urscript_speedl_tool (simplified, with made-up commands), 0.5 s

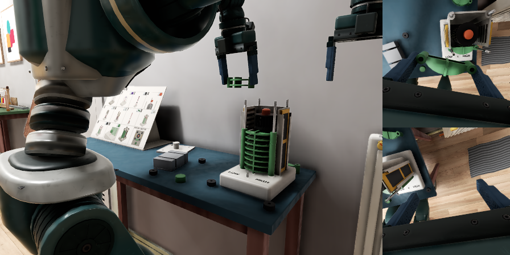R 358 -16 520, 0 100 0, 75 0 -66, 108. L 130 -8 678, 16 98 12, 55 1 -84, 99. Base. Camera 285, 0 18 98, 100 0 0

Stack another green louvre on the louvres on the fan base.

right: speedl(in_tool([0.000, 0.000, 0.000, 0.00, 0.00, 0.00]), a=5)
right: rq_move(4)
left: speedl(in_tool([0.019, 0.106, 0.055, 0.10, 0.00, -0.47]), a=5)
left: rq_move(32)
set_base([0.000, 0.000, 0.000])
